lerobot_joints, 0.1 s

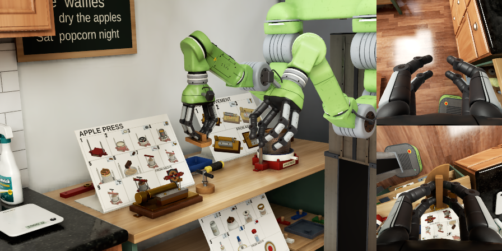R joints -18 15 92 11 71 -161 95, 542 -51 290, 0 -1 -100, 99 -10 0, 7, tips 18 -11 146, 18 12 146, -18 11 147, -18 -12 146. L joints 12 -18 87 71 48 -126 130, 574 285 336, 62 7 -78, 9 -100 -2, 27, tips 18 22 146, 18 -21 146, -18 -21 146, -18 21 147. Torso joints 808. Base. Camera 1314 1174 592, -51 -84 -19, -85 52 -4
{"right_j1.pos": -17.9, "right_j2.pos": 14.6, "right_j3.pos": 91.7, "right_j4.pos": 11.4, "right_j5.pos": 71.4, "right_j6.pos": -161.5, "right_j7.pos": 95.5, "right_grip.pos": 6, "right_thumb_x.pos": 18.4, "right_thumb_y.pos": -11.4, "right_thumb_z.pos": 145.6, "right_index_x.pos": 18.4, "right_index_y.pos": 11.8, "right_index_z.pos": 145.6, "right_middle_x.pos": -18.4, "right_middle_y.pos": 11.2, "right_middle_z.pos": 146.6, "right_ring_x.pos": -18.4, "right_ring_y.pos": -11.9, "right_ring_z.pos": 146.2, "left_j1.pos": 11.6, "left_j2.pos": -18.3, "left_j3.pos": 86.5, "left_j4.pos": 71.1, "left_j5.pos": 47.7, "left_j6.pos": -126.0, "left_j7.pos": 129.6, "left_grip.pos": 21, "left_thumb_x.pos": 18.5, "left_thumb_y.pos": 21.6, "left_thumb_z.pos": 146.1, "left_index_x.pos": 18.4, "left_index_y.pos": -21.2, "left_index_z.pos": 146.4, "left_middle_x.pos": -18.4, "left_middle_y.pos": -21.3, "left_middle_z.pos": 146.5, "left_ring_x.pos": -18.4, "left_ring_y.pos": 21.3, "left_ring_z.pos": 146.9, "t1.pos": 808.3, "forward.pos": 0.0, "left.pos": 0.0, "turn_left.pos": 0.0}

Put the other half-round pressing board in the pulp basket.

{"right_j1.pos": -24.5, "right_j2.pos": 14.6, "right_j3.pos": 91.7, "right_j4.pos": 10.2, "right_j5.pos": 69.4, "right_j6.pos": -158.4, "right_j7.pos": 104.2, "right_grip.pos": 0, "right_thumb_x.pos": 18.4, "right_thumb_y.pos": 14.6, "right_thumb_z.pos": 130.6, "right_index_x.pos": 18.4, "right_index_y.pos": -24.2, "right_index_z.pos": 121.7, "right_middle_x.pos": -18.4, "right_middle_y.pos": -27.8, "right_middle_z.pos": 120.6, "right_ring_x.pos": -18.4, "right_ring_y.pos": 26.1, "right_ring_z.pos": 122.2, "left_j1.pos": 11.6, "left_j2.pos": -18.6, "left_j3.pos": 86.3, "left_j4.pos": 71.4, "left_j5.pos": 47.4, "left_j6.pos": -125.3, "left_j7.pos": 129.2, "left_grip.pos": 21, "left_thumb_x.pos": 18.5, "left_thumb_y.pos": 22.1, "left_thumb_z.pos": 146.0, "left_index_x.pos": 18.4, "left_index_y.pos": -21.4, "left_index_z.pos": 146.6, "left_middle_x.pos": -18.4, "left_middle_y.pos": -21.6, "left_middle_z.pos": 146.6, "left_ring_x.pos": -18.4, "left_ring_y.pos": 21.7, "left_ring_z.pos": 146.5, "t1.pos": 810.5, "forward.pos": 0.1, "left.pos": 0.0, "turn_left.pos": 0.0}
